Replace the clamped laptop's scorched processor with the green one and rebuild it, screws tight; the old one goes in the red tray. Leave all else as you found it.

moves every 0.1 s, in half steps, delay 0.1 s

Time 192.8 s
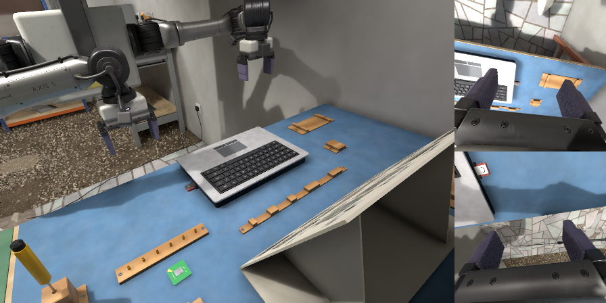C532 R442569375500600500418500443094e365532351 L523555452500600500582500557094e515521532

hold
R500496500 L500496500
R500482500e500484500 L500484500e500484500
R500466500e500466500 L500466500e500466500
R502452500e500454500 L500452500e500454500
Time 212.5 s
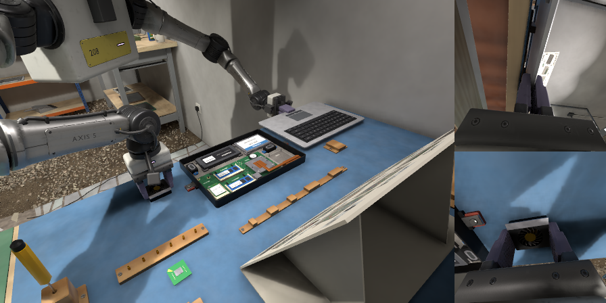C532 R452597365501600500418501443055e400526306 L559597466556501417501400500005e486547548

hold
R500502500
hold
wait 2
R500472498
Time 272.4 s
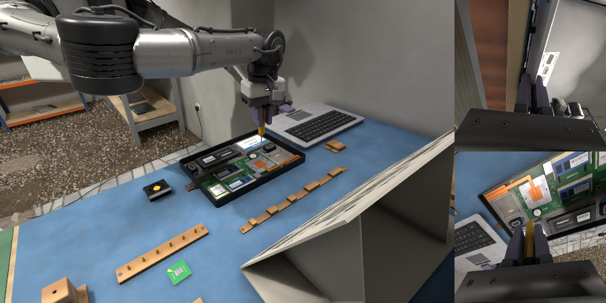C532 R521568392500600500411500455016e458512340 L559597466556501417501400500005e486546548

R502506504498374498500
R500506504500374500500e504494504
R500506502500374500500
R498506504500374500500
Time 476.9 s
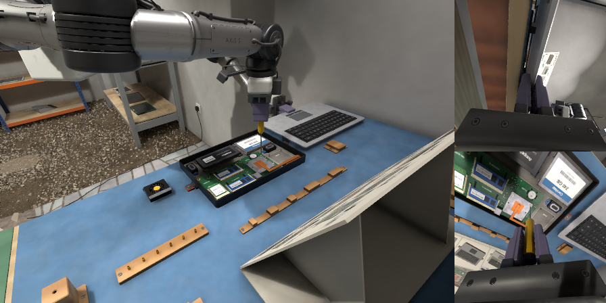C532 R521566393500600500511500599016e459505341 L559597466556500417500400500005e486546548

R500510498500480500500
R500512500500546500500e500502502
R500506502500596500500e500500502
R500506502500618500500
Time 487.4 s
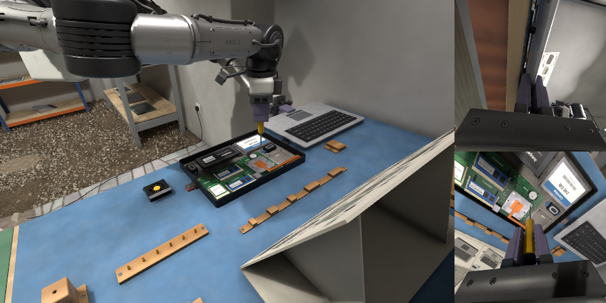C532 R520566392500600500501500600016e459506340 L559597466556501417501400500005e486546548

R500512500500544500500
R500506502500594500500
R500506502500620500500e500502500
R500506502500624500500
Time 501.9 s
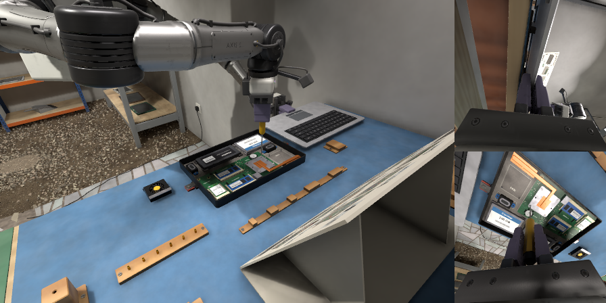C532 R521566392500600499502499400016e459510341 L559597466556501417501400500005e486546548

R500500502500378500500e502494502
R500500502500376500500
R498500502500376500500
R498502502500378500500e500496500
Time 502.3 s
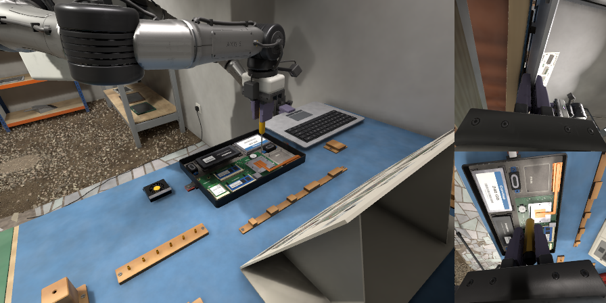C532 R521566393500600500572500430016e459509341 L559597466556501417501400500005e486546548

R498500500500378500500
R498498500500376500500
R498500500500376500500e500492498
R498500500500378500500
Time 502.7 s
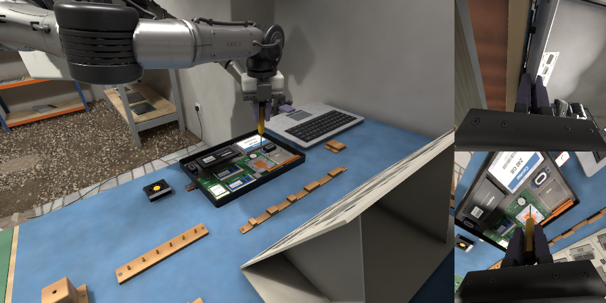C532 R521566393500600500599500513016e459508341 L559597466556501417501400500005e486546547

R500498498498378500500
R500498498500378500500
R500500498500376500500e498498498
R500500498500378500500
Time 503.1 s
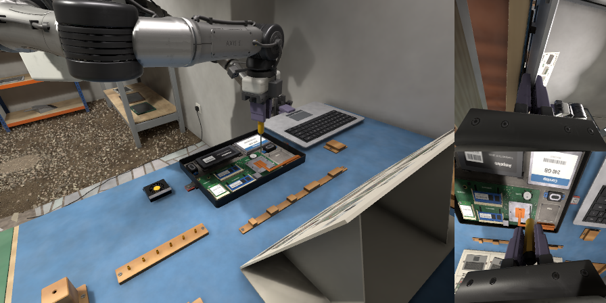C532 R521566393500600500553500585016e459508341 L559597466556501417501400500005e486547548

R500502498500386500500e500496500
R500510498500426500500
R500514500500480498500
R500512500500544500500
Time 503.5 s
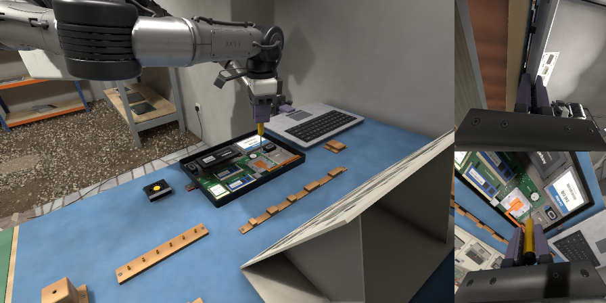C532 R521567392500600500490500599016e459507341 L559597466556501417501400500005e486546547

R500510502500594500500e500502500
R500510502500620500500
R500510502500624498500
R500510502500626498500
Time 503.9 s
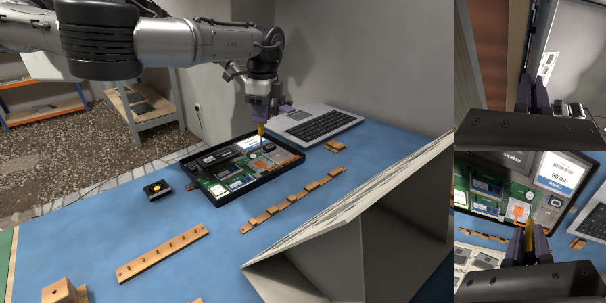C532 R521567393499600500562501578016e459508341 L559597466556501417501400500005e486547548

R500510502500626498500e500504500
R500510500500626498500
R500510500500624498500
R502510500500626500500
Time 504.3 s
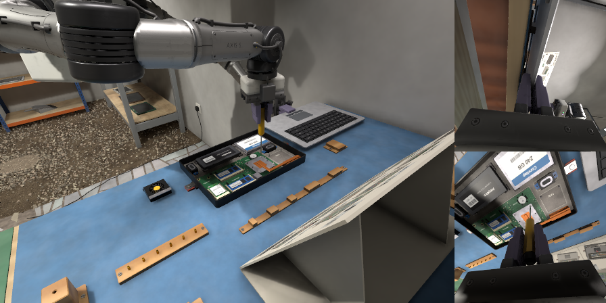C532 R521567393500600500599500512016e459508341 L560597466556501417501400500005e486547548

R502510500500626500500e500506502
R500510500500626498500e498502498
R500510500500626498500e498504498
R500510498500626500500
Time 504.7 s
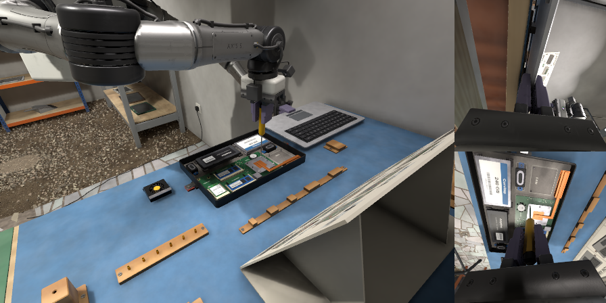C532 R521567393500600500571500430016e459509341 L560597466556501417501400500005e486546548

R500510498500624500500
R498510498500626498500
R498510498500626498500e498506498
R498510498500626498500
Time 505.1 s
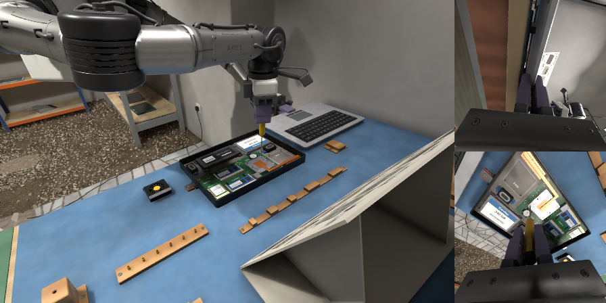C532 R521567392500600500490499400016e459511341 L560597466556501417501400500005e486547548

R498510498500626500500
R498510500500626500500
R498510500500626500500e496512498
R498510500500626498500e498506498
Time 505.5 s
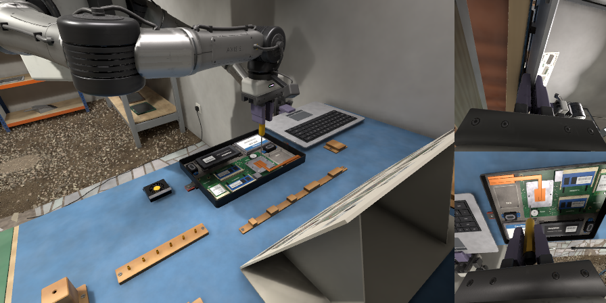C532 R521567392499600500416499445016e459512341 L560597466556501417501400500005e486546548

R496510500500618498500e498508498
R498510500500578498500e498508498
hold
R498510500500508500500
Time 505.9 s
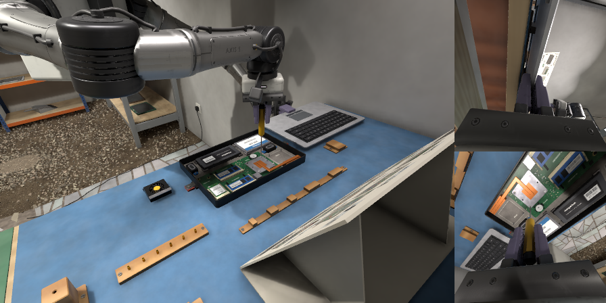C532 R521567392500600500400500508016e458513341 L560597466556501417501400500005e486546548

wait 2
R498502500
R500494500500494500500
R500494500500452500500
R502494500500406500500
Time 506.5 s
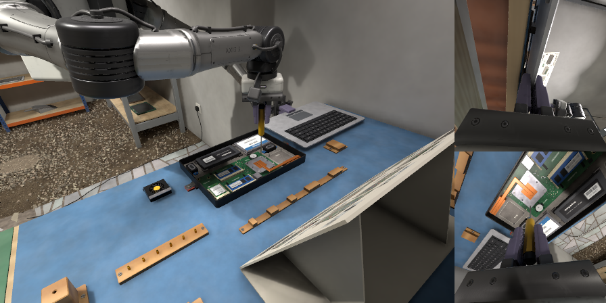C532 R521567392500600500400500507016e458513340 L559597466556501417501400500005e486547548

R502498500500382500500e502494502
R502500500500378500500
R502500502500378500500e502492502
R502500504500378500500
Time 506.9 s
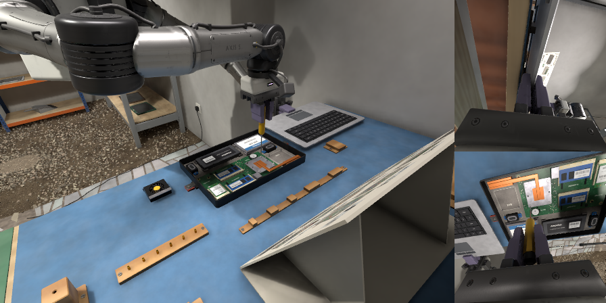C532 R521566392500600500423500436016e458512340 L559597466556501417501400499005e486546548

R502498502500376500500e502492502
R500500502500378500500
R500500502500378500500
R498500502500376500500e504490502
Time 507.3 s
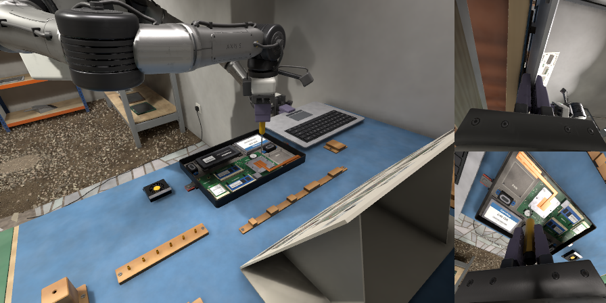C532 R521566392500600500502500400016e459510341 L559597466556501417501400500005e486546548

R498500502498376500500
R500500500498378500500
R498500502500378500500
R498500500500378500500e500496500
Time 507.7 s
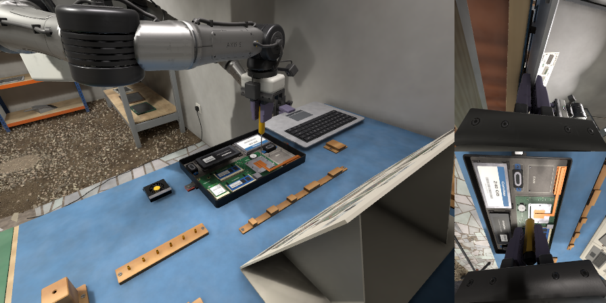C532 R521566393500600499579500439016e459509341 L559597466556501417501400500005e486547548

R498500500500376500500
R500500500500376500500
R498502500500378500500e500494498
R498500498500378500500
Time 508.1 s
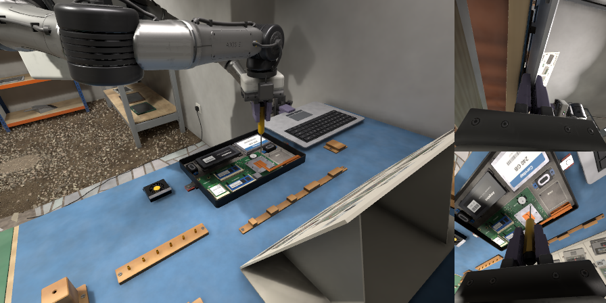C532 R521566393500600500597500524016e459509341 L559597466556501417501400500005e486546547

R500498498500376500500
R500498498500376500500e500494498
R500500498500378500500
R500502498500386500500
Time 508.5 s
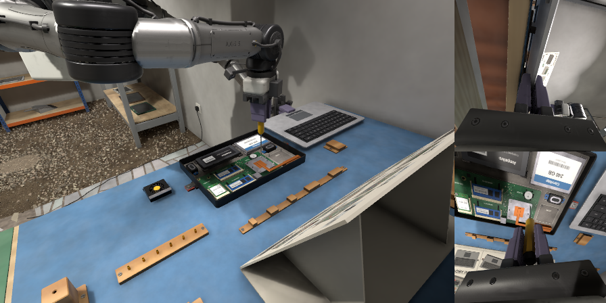C532 R521566393500600500542500591016e459508341 L559597466556501417501400500005e486547548

R500508498500426500500
R500518498500480500500
R500514500500546500500e500504502
R500512502500596500500e500504502
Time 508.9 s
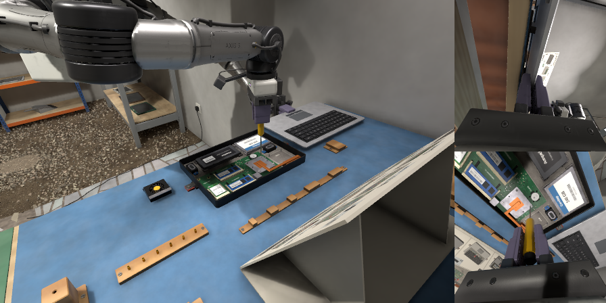C532 R521567392500600500491500600016e459508340 L559597466556501417501400500005e486547548

R500514502500620500500e500508502
R500512502500624498500e500508500
R498512502498626498500e500506500
R498512502500626498500
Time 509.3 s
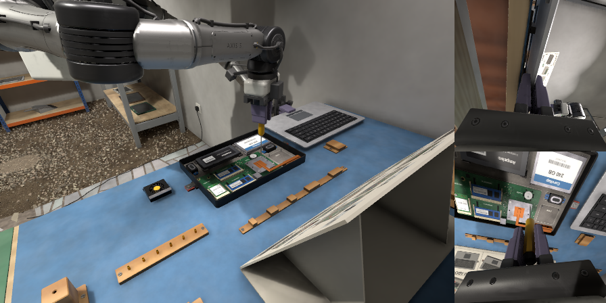C532 R521567392499600500562500579016e459508341 L560597466556500417501400500005e486546548

R500512502500626500500
R500512500500626500500
R500512502500626500500e500508502
R500512500500626498500e498508500
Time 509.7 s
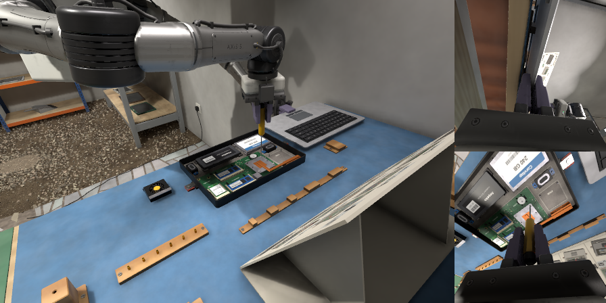C532 R521567393499600499600501501016e459510341 L560597466556501417501400500005e486547548

R500512500500626498500e498510500
R500512500500626498500e498508498
R500512500502626498500e498510498
R500512500502628498500e498510498
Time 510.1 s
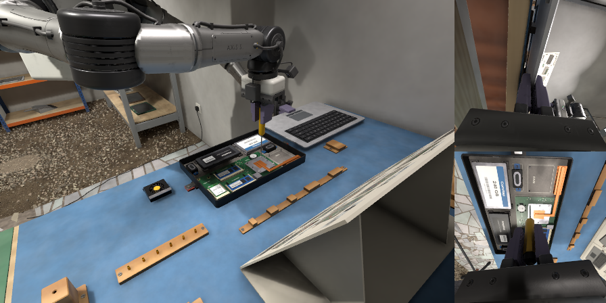C532 R521567393499600499564500423016e459510341 L560597466556500417500400500005e486546548

R498512498500628498500
R498512498500618500500
R498512500500576500500
R498512500500532500500
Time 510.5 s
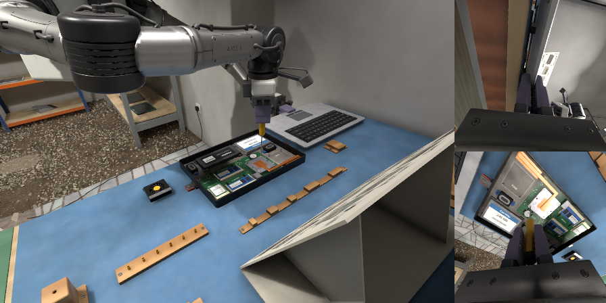C532 R521567392500600500482500402016e459512341 L560597466556501417501400500005e486546548

hold
hold
R498500500
R500488500500494500500
